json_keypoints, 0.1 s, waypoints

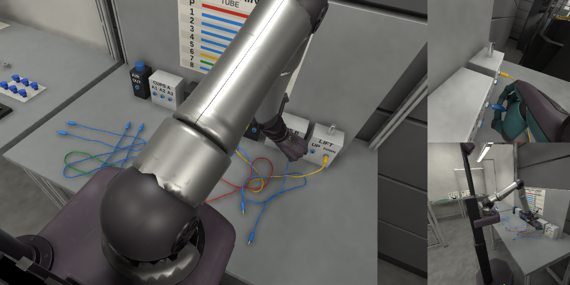R 584 -171 930, 37 -2 -93, -6 -100 0, 1, tips 18 34 106, 19 56 108, 7 45 63, -10 43 56, -22 42 51. Base. Camera -36 -107 1584, 61 22 -76, 42 -91 7
{"arm": {"points": [539.0, -167.8, 1041.3, 584.3, -160.1, 929.9, 583.1, -181.5, 930.0], "thumb": [17.7, 33.8, 106.3], "index": [19.4, 55.6, 108.4], "middle": [6.8, 44.9, 62.5], "ring": [-10.1, 43.3, 55.5], "little": [-22.0, 41.8, 50.7]}, "base": [0.0, 0.0, 0.000]}

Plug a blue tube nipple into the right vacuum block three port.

{"arm": {"points": [549.7, -166.7, 1041.0, 595.3, -159.3, 929.8, 594.2, -179.2, 929.8], "thumb": [18.2, 38.9, 103.3], "index": [20.3, 46.5, 102.8], "middle": [6.8, 44.9, 62.4], "ring": [-10.1, 42.9, 55.6], "little": [-21.5, 41.6, 50.9]}, "base": [-0.3, -0.1, 0.000]}
